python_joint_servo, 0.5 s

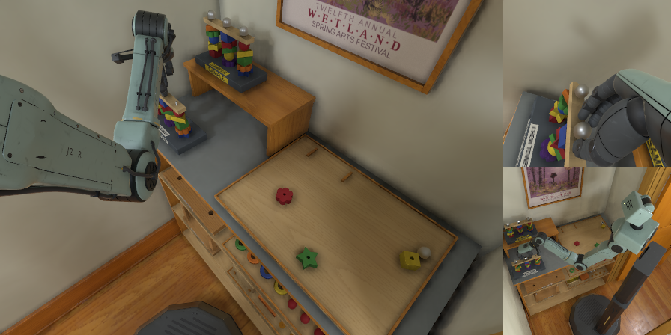R joints -20 23 98 13 -84 -19, 638 275 179, 3 1 -100, 74 67 3, 30, tips 18 32 149, 31 81 150, 8 81 150, -13 51 73. Torso joints 833. Base. Camera 55 -283 678, 59 25 -76, 39 -92 0
arm.servo_j([-0.356, 0.395, 1.702, 0.227, -1.460, -0.339])
arm.gripper.move(0.030)
arm.move_thumb(0.018, 0.032, 0.149)
arm.move_index(0.031, 0.081, 0.150)
arm.move_middle(0.008, 0.081, 0.150)
arm.move_ring(-0.013, 0.051, 0.073)
torso.move(0.833)
base.move(0.000, 0.000, 0.000)

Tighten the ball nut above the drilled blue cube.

arm.servo_j([-0.315, 0.426, 1.643, 0.359, -1.494, -0.523])
arm.move_thumb(0.019, 0.032, 0.149)
arm.move_index(0.030, 0.081, 0.150)
arm.move_ring(-0.013, 0.048, 0.080)
